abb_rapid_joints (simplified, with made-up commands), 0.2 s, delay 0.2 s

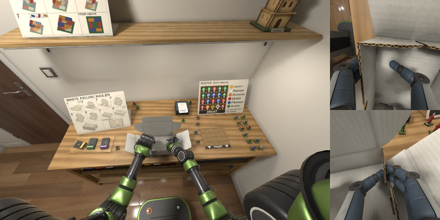R joints -15 -14 97 41 -31 70, 532 -108 41, 76 -13 -64, -17 -99 0, 0, tips 0 -7 144, 12 7 146, -12 7 146. L joints -24 0 94 -12 -65 -157, 470 64 19, -13 1 -99, 99 -5 -13, 34, tips 0 18 142, 12 -33 146, -12 -33 147. Torso joints 712. Base. Head -5 50. Camera 106 -8 894, 64 -6 -76, -10 -100 0
T_ROB_R: MoveAbsJ [-15.0,-14.1,97.2,41.0,-31.0,69.9], v10, fine, tool0;
T_ROB_R: g_MoveTo 0.0;
T_ROB_R: Set_thumb [0.0,-6.9,144.4];
T_ROB_R: Set_index [11.5,6.6,145.8];
T_ROB_R: Set_middle [-11.5,6.6,146.0];
T_ROB_L: MoveAbsJ [-23.8,0.1,94.5,-12.3,-64.5,-156.6], v10, fine, tool0;
T_ROB_L: g_MoveTo 34.2;
T_ROB_L: Set_thumb [0.0,18.0,142.4];
T_ROB_L: Set_index [11.5,-33.4,146.3];
T_ROB_L: Set_middle [-11.5,-33.3,146.7];
Set_torso [712.4];
Set_base [0.0,0.0,0.0];
Set_head [-5.5,49.8];

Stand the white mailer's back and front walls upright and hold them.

T_ROB_R: MoveAbsJ [-17.4,-15.6,92.7,54.5,-19.3,51.5], v300, fine, tool0;
T_ROB_R: Set_thumb [0.0,18.2,129.4];
T_ROB_R: Set_index [11.5,-14.3,134.8];
T_ROB_R: Set_middle [-11.5,-18.9,131.3];
T_ROB_L: MoveAbsJ [-23.7,0.2,93.6,-12.3,-64.0,-156.5], v20, fine, tool0;
T_ROB_L: g_MoveTo 42.4;
T_ROB_L: Set_thumb [0.0,26.6,145.4];
T_ROB_L: Set_index [11.5,-32.2,146.3];
T_ROB_L: Set_middle [-11.5,-32.1,146.6];
Set_torso [711.6];
Set_base [0.1,0.1,0.0];
